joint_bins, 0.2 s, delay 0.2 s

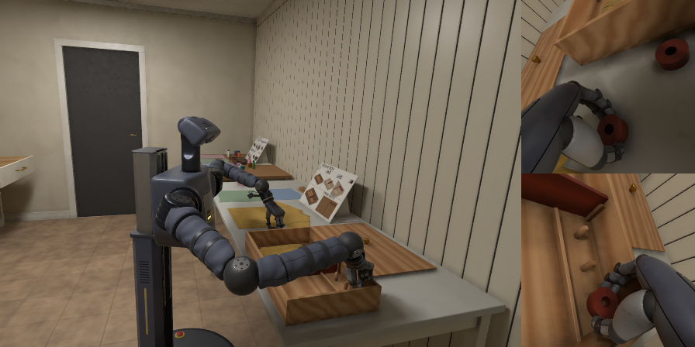R joints 70 41 -60 73 90 -67 -48, 655 -218 49, 16 -6 -98, 36 93 1, 38, tips 16 20 124, 24 73 126, 7 73 125, -10 43 56, -22 42 51. L joints 86 101 -100 133 86 -43 -8, 363 325 18, 0 0 -100, -78 63 0, 37, tips 15 -20 124, 23 -72 125, 7 -73 125, -10 -41 57, -22 -41 51. Torso joints 570. Base. Camera 414 -1128 605, -8 97 -21, 99 9 4

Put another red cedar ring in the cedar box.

128 128 128 129 128 128 128 103 128 123 129 128 131 129 129 131 129 128 128 128 128 128 128 128 128 128 128 128 128 128 61 128 128 128 128 128 128 128 128 128 128 128 128 128 128 128 128 128 128 128
